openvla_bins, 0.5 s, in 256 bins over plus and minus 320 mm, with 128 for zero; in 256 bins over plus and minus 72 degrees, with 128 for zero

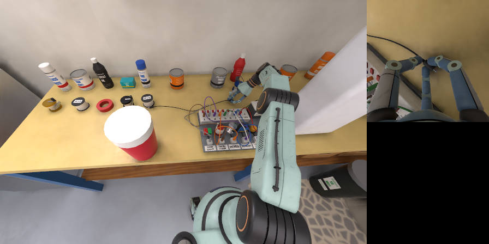R 342 -158 868, -50 51 70, 87 27 42, 14, tips 0 -22 147, 12 1 144, -12 1 144. Base. Head -5 55. Camera 639, 0 -57 -82

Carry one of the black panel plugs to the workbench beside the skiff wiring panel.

141 128 127 128 131 134 1 128 128 128 128 128 128 128 128 128 128 128 128 128 128
